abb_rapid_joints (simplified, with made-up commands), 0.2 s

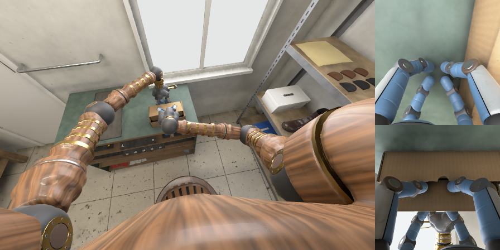R joints 42 39 -106 120 -7 -92 27, 621 2 107, 72 0 -69, 49 70 51, 61, tips 0 -40 179, 40 0 180, -1 41 179, -40 1 179. L joints 11 62 -81 54 63 -81 89, 803 24 20, -1 0 -100, -70 -72 1, 25, tips 0 23 179, 23 0 179, 0 -22 179, -23 0 179. Torso joints 373. Base. Camera 102 -15 840, 48 -11 -87, -22 -98 0
T_ROB_R: MoveAbsJ [42.1,38.5,-105.8,120.2,-7.4,-91.8,27.2], v10, fine, tool0;
T_ROB_R: g_MoveTo 61.1;
T_ROB_R: Set_thumb [0.0,-40.0,178.8];
T_ROB_R: Set_index [40.2,0.0,179.7];
T_ROB_R: Set_middle [-0.6,40.7,178.6];
T_ROB_R: Set_ring [-40.5,1.1,178.8];
T_ROB_L: MoveAbsJ [10.9,62.5,-80.9,54.3,62.7,-81.0,89.1], v10, fine, tool0;
T_ROB_L: g_MoveTo 25.3;
T_ROB_L: Set_thumb [0.0,22.6,179.4];
T_ROB_L: Set_index [23.1,0.1,178.8];
T_ROB_L: Set_middle [0.4,-22.3,178.7];
T_ROB_L: Set_ring [-22.8,0.2,178.7];
Set_torso [372.9];
Set_base [0.0,0.0,0.0];

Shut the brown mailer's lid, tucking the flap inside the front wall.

T_ROB_R: MoveAbsJ [39.3,38.1,-98.2,119.5,2.9,-95.8,23.0], v200, fine, tool0;
T_ROB_R: g_MoveTo 60.1;
T_ROB_R: Set_thumb [0.0,-39.6,179.1];
T_ROB_R: Set_index [39.6,2.0,180.0];
T_ROB_R: Set_middle [0.2,40.9,178.6];
T_ROB_R: Set_ring [-39.4,-0.1,178.6];
T_ROB_L: MoveAbsJ [11.1,62.4,-81.0,54.7,62.5,-80.9,89.7], v10, fine, tool0;
T_ROB_L: g_MoveTo 25.7;
T_ROB_L: Set_index [23.1,0.6,178.6];
T_ROB_L: Set_middle [0.4,-22.7,178.1];
T_ROB_L: Set_ring [-24.8,2.4,179.3];
